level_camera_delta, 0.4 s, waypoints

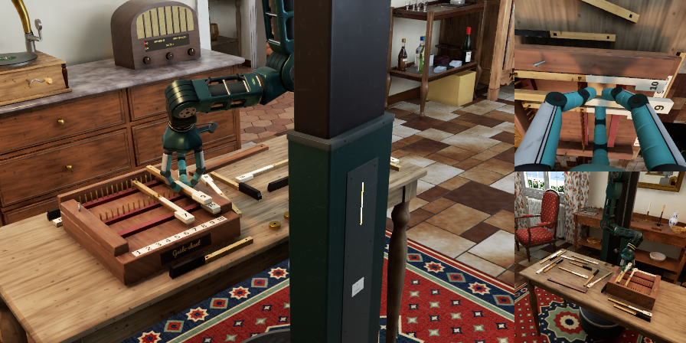R -192 564 1237, -4 100 2, 22 3 -97, 15, tips 0 -16 152, 10 6 153, -17 10 153. Base. Camera 680, -1 40 92, 100 3 0

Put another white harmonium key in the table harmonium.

R498504499500500500485t500500500i497499499m504497498 B500500500
